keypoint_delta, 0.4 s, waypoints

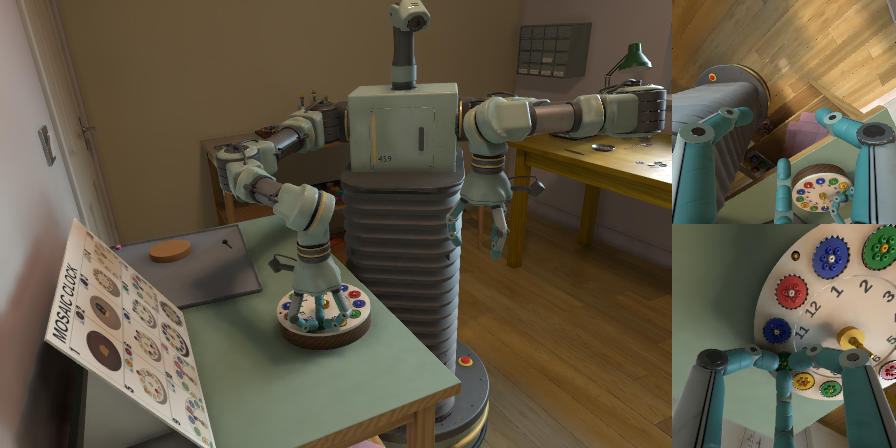R -62 530 758, 0 100 0, 84 0 54, 13, tips 0 -15 130, 13 7 130, -13 7 130. L 268 421 861, 0 100 0, 24 0 -97, 80, tips 0 48 147, 42 -24 147, -41 -24 146. Base. Camera 1368, -2 39 92, 100 6 0

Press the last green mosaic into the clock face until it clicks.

R500488499489499493511499508t500494502i505504502m495503502 L500500499501501495499501504t500500500i500500500m500501500 B500500500
